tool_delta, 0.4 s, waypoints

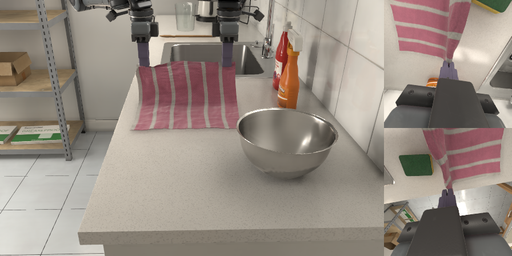R -141 312 1025, 0 100 1, 0 1 -100, 2. L 103 313 1030, 0 100 1, 0 -1 100, 2. Camera 444, 0 46 89, 100 0 0

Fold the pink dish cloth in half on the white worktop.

R502580520504499500499 L498424520495500500498
